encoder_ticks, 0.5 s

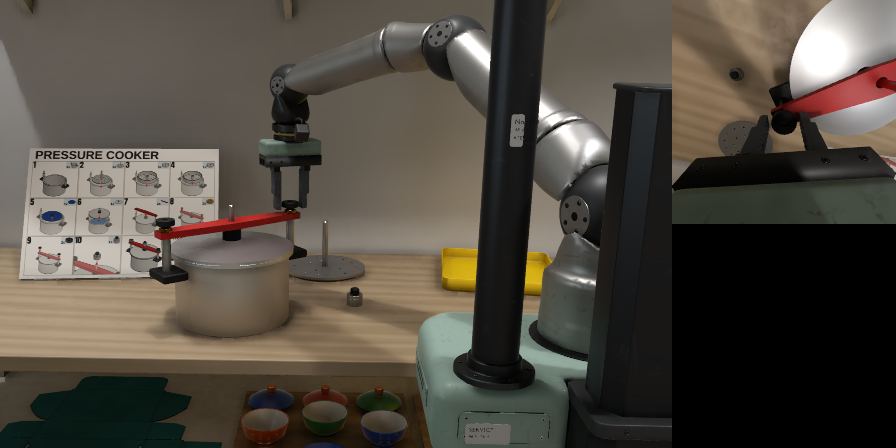R joints -24 55 32 58 -27 73 -151, 563 423 207, 0 0 -100, -39 92 0, 41. Torso joints 580. Base. Camera -830 323 498, 97 1 -23, 1 -100 2
1775,2676,2418,2709,1735,2883,334,41,580,0,0,2048

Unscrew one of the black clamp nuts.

1740,2661,2337,2710,1806,2869,727,41,580,0,0,2048
